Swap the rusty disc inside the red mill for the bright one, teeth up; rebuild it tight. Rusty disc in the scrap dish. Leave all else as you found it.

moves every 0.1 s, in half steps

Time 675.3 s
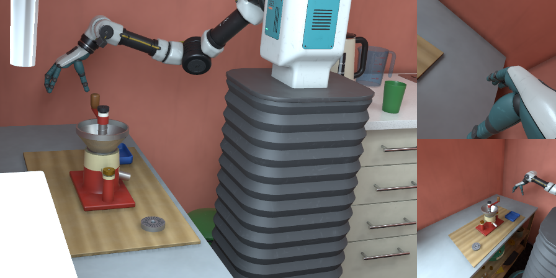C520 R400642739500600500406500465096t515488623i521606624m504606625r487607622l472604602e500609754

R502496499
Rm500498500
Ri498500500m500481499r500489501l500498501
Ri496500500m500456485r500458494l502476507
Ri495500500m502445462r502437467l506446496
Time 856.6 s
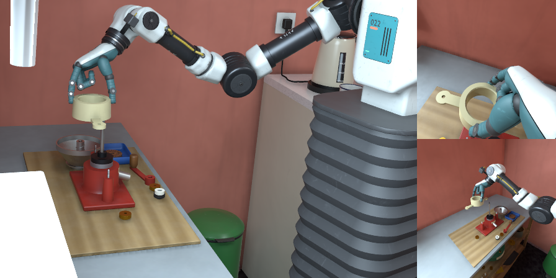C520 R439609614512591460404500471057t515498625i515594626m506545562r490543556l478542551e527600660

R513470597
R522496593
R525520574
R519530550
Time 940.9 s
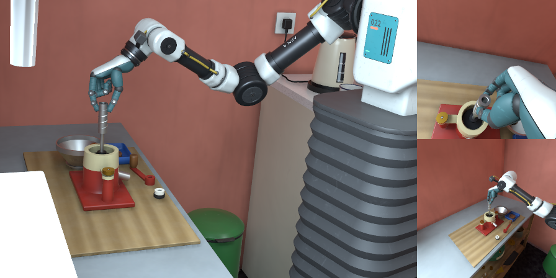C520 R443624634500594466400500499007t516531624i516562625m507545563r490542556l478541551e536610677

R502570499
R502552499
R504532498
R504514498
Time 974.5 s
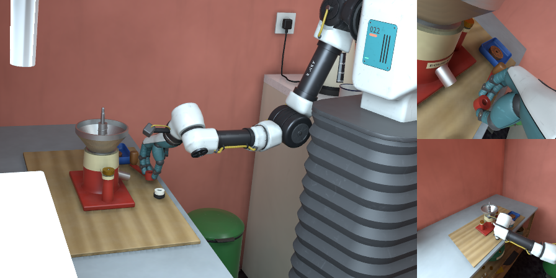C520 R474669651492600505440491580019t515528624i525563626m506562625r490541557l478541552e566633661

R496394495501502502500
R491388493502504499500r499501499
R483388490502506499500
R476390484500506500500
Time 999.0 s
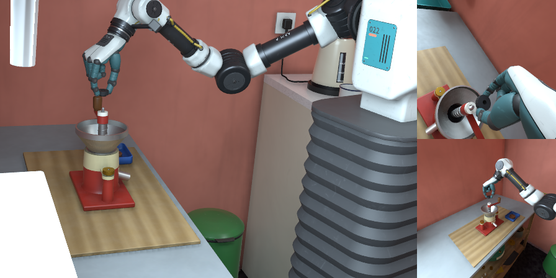C520 R442610633500600500433500426012t515528624i516565625m507545563r490543556l478542551e524600671

hold
R504502498t502515496i502485496
R504510500t502519494i503481494
R504518500t502520494
R504520500t502521494i503480493
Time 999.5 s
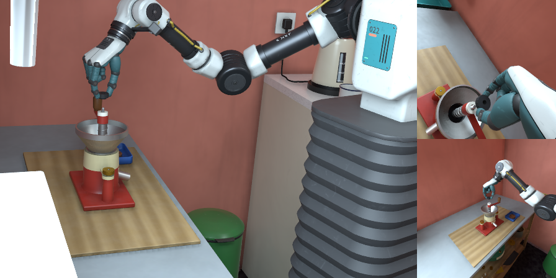C520 R442613633500600500433500426011t515529624i516565625m507545563r490543556l478542551e525601671

R504522500
R504520500
R504518500
R504514500
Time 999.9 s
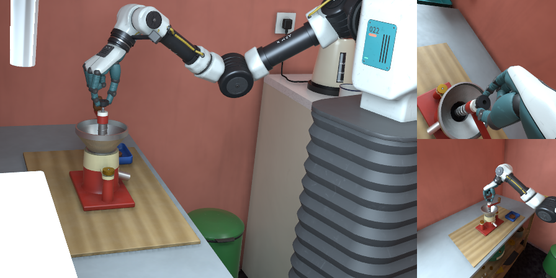C520 R443618633500600500433500426011t515529624i516565625m507545563r490543556l478542551e526604672

R504510498
R504504498
R504502498
R504500498500508500500
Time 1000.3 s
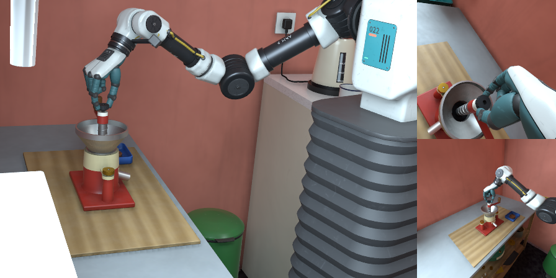C520 R443620633500600500433500426011t515529624i516565625m507545563r490543556l478542551e527604672

R502498499500548500500
R504498498500590500500
R504498498500614500500
R504498498500622500500
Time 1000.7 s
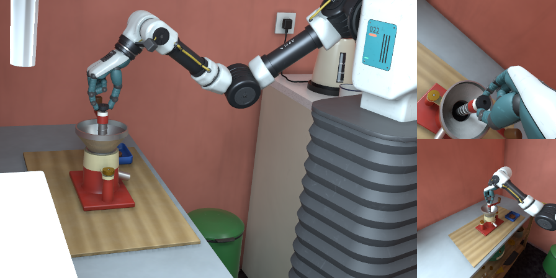C520 R443620633500600499406500467011t514529624i516565625m507545563r490543556l478542551e531610665

R502498499500624500500t505520493
R504496498502614499500t504516495i502485495
R504496498503574501500t501505499i500495499
R504496498503532501500t500499500i500501500
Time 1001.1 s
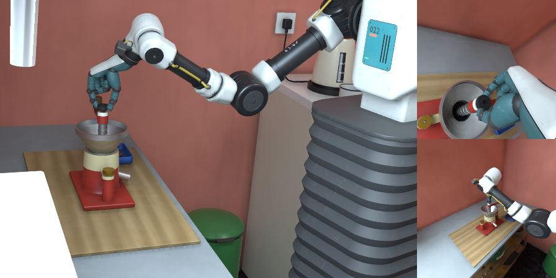C520 R443620633500600499408500538011t514529624i516565625m507545563r490543556l478542551e533609648

Rt500497500i500503500
Rt500495500i500505500
Rt501485500i500515500m500499505r500499502l500498503
Rt501487500i499512500m500498507r500498506l500499503
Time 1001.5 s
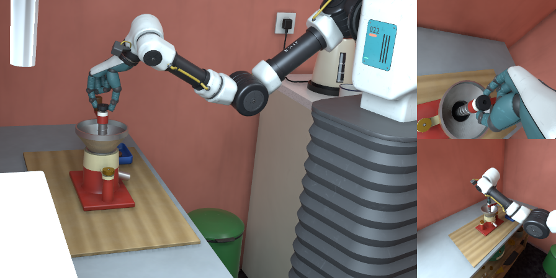C520 R443620633500600500409500541021t513522624i516572626m507544564r490542557l478542552e533609647

Rt501491500m500499509r500500505l500499504
R502496499t501498500i500501500r500499503l501497504
Rm499501504r500500502l501498504
R506496499r500500502
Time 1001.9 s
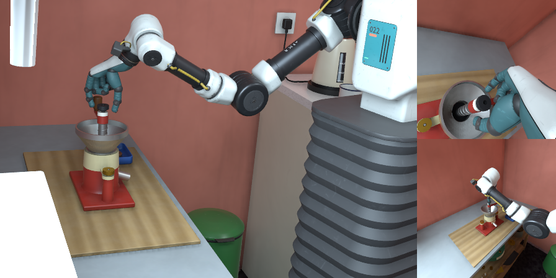C520 R443620633500600500409500541033t515514624i515580626m506543573r490541562l479539557e533608647

R524496501500498500500r500500502
R544496501500494500500m500500501r500500502l500500502
R555496500500490500500r500500502
R554496499500490500500r500500502
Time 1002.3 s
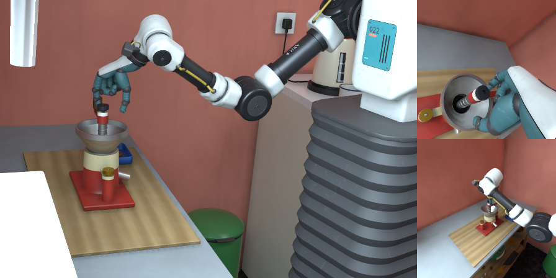C520 R449620633499600500407499538035t515514624i515584626m506544574r490541565l478539559e537613649

R548496479499490498500i500495500r500499501
R536496456499488498500i501492500r500499501
R502496445500488500500i502491500
R468498451500488500500i503494500
